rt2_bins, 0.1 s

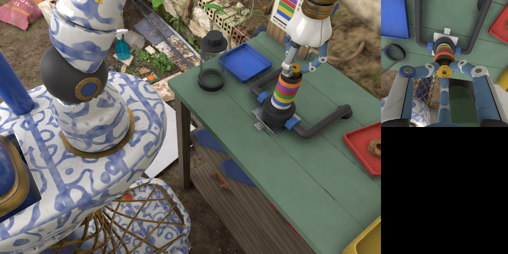R 513 -135 993, 0 -1 -100, -31 -95 1, 25, tips 0 -20 145, 18 10 145, -18 11 145. Base. Camera 9 -431 1499, 33 47 -82, 83 -57 0

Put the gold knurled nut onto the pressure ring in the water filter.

0 128 128 128 128 128 110 215 128 128 128 128 128 127 128 128 127 128 128 128
